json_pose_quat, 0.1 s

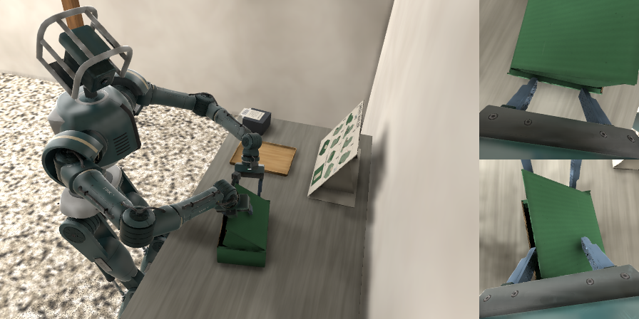R 519 -83 130, 17 47 -87, 98 1 19, 77. L 539 54 87, 1 -47 -88, -100 -2 0, 75. Base. Camera 625 -1062 1136, -9 78 -62, 99 13 2
{"right": {"position": [0.519, -0.083, 0.130], "rotation": [0.105, -0.663, -0.702, -0.237], "gripper": 0.077}, "left": {"position": [0.539, 0.054, 0.087], "rotation": [0.170, 0.694, -0.678, 0.173], "gripper": 0.075}, "base": [0.000, 0.000, 0.000]}

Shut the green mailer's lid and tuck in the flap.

{"right": {"position": [0.516, -0.083, 0.117], "rotation": [0.080, -0.650, -0.708, -0.263], "gripper": 0.084}, "left": {"position": [0.539, 0.054, 0.075], "rotation": [0.162, 0.696, -0.679, 0.168]}}
